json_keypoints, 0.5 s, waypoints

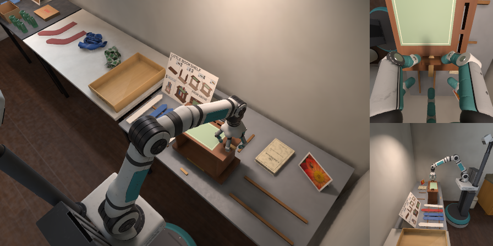R 633 -88 331, 0 0 -100, 59 -81 0, 79, tips 0 -49 147, 45 -15 146, 28 38 146, -28 38 146, -45 -15 146. Base. Camera 57 -441 1365, 40 46 -79, 67 -73 -9
{"arm": {"points": [633.2, -88.5, 450.9, 603.7, -48.4, 331.0, 662.5, -128.5, 330.9], "thumb": [0.0, -48.6, 146.5], "index": [44.7, -14.7, 146.1], "middle": [27.7, 38.4, 146.3], "ring": [-27.8, 38.0, 146.0], "little": [-45.1, -14.7, 146.2]}, "base": [0.0, 0.0, 0.000]}

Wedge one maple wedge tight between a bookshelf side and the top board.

{"arm": {"points": [633.3, -85.0, 447.0, 603.5, -44.3, 327.1, 663.0, -125.2, 326.9], "index": [45.2, -15.1, 146.0], "middle": [28.0, 38.9, 146.1], "ring": [-28.4, 38.5, 145.8], "little": [-45.7, -15.0, 146.1]}, "base": [-0.1, 0.0, 0.000]}
